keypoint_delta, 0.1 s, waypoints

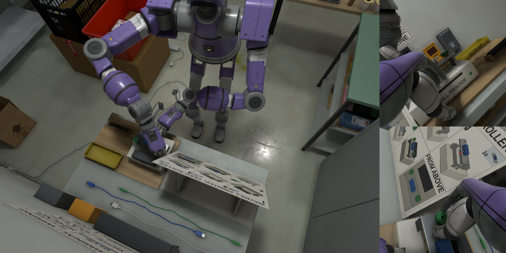R -181 978 388, 0 100 0, 42 0 -91, 18, tips 16 23 125, 15 70 125, 6 43 73, -10 40 65. L -198 1034 497, -36 85 -38, 59 52 62, 60, tips 15 -9 124, 24 -85 126, 6 -85 125, -10 -40 66. Base. Camera 1086, -5 89 45, 100 6 0

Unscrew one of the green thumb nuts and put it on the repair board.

R500500497523499509479499494t500500500i500499500m500500501r500500500 L500505499495494494511512511t500500500i500500500m500509500r500500500 B499499500
